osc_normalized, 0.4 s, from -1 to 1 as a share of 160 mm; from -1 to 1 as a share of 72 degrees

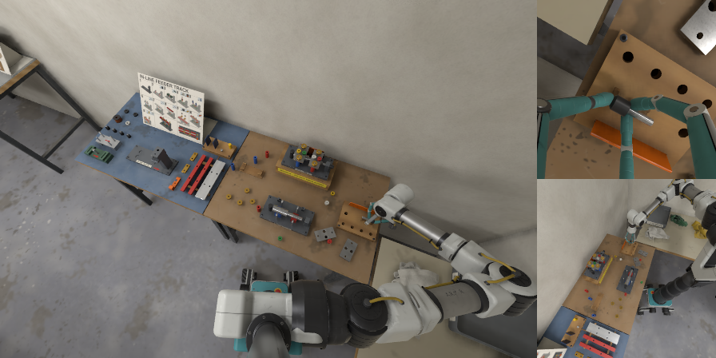R 409 -468 61, 0 0 -100, 34 94 0, 17, tips 0 -24 199, 8 6 199, -10 6 198. Base. Camera 39 -9 1170, 45 3 -89, 5 -100 -1

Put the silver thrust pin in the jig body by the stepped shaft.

[-0.094, 0.603, 0.107, 0.001, 0.007, -0.001, 0.97, 0.000, 0.000, 0.000, 0.004, -0.008, 0.000, 0.000, 0.000, 0.000, 0.000, 0.000, 0.000]
